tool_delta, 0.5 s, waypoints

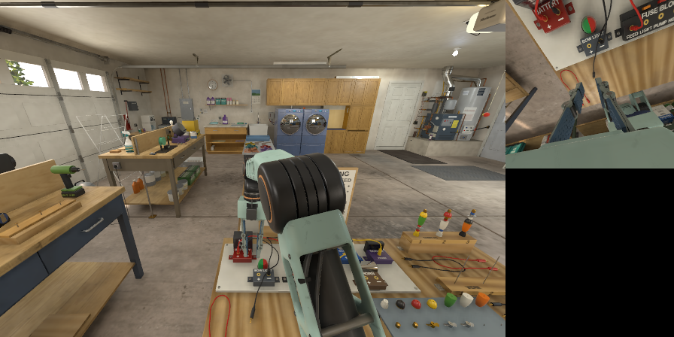R -2 475 487, -2 98 -22, 99 0 -10, 30. Base. Camera 682, 0 34 94, 100 0 0

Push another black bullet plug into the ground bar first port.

R512506651503440506500 B500500500
